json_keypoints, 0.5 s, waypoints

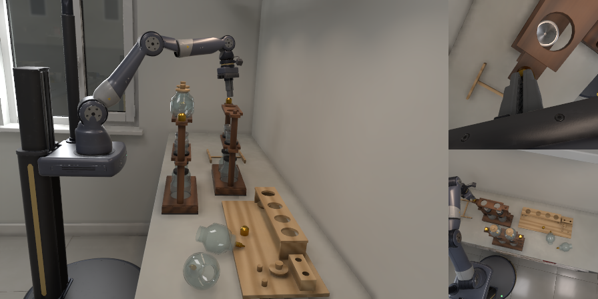R 640 140 1204, 13 -12 -98, -65 -76 0, 4. Base. Camera 445 -1434 1399, 11 95 -28, 99 -10 5
{"arm": {"points": [624.3, 154.1, 1322.3, 647.8, 149.2, 1204.1, 632.2, 130.9, 1204.2]}, "base": [0.0, 0.0, 0.000]}

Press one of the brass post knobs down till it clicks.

{"arm": {"points": [623.1, 153.9, 1299.7, 647.8, 150.0, 1181.6, 630.2, 129.4, 1181.7]}, "base": [0.1, -0.1, 0.000]}
